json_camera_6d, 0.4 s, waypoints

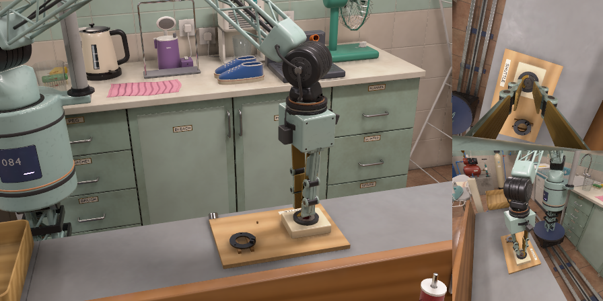R 186 125 1186, 4 90 42, 35 38 -86, 29. Base. Camera 707, -4 -90 -43
{"arm": {"position": [0.186, 0.125, 1.186], "rotation": [0.936, -0.186, 0.298, 0.348, 0.383, -0.856], "gripper": 0.029}, "base": [0.000, 0.000, 0.000]}

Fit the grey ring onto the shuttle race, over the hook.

{"arm": {"position": [0.106, 0.140, 1.160], "rotation": [0.729, -0.317, 0.606, 0.683, 0.284, -0.673], "gripper": 0.076}, "base": [0.000, 0.000, 0.000]}
